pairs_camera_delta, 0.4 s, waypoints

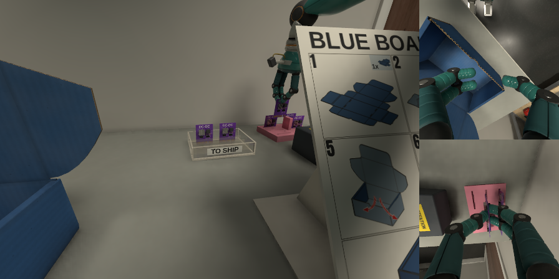R 253 -142 568, -4 87 50, -29 -49 82, 0, tips 0 -8 145, 12 5 146, -12 6 146. L -323 72 15, 0 93 37, -61 30 -74, 40, tips 0 29 130, 12 -28 130, -12 -28 130. Base. Head -51 22. Camera 1069, 0 -93 -37

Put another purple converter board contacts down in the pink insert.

R: position x=+0 y=+17 z=+12 rotation rx=-0.1 ry=+0.2 rz=-0.1 thumb thumb_x=+0 thumb_y=+14 thumb_z=-7 index index_x=+0 index_y=-12 index_z=-6 middle middle_x=+0 middle_y=-9 middle_z=-4 | L: position x=+0 y=+0 z=+1 rotation rx=-0.6 ry=+0.0 rz=-0.6 grip=-1 thumb thumb_x=+0 thumb_y=+0 thumb_z=+0 index index_x=+0 index_y=-1 index_z=+0 middle middle_x=+0 middle_y=+0 middle_z=-1 | base forward=+0 left=+0 turn_left=+0.0
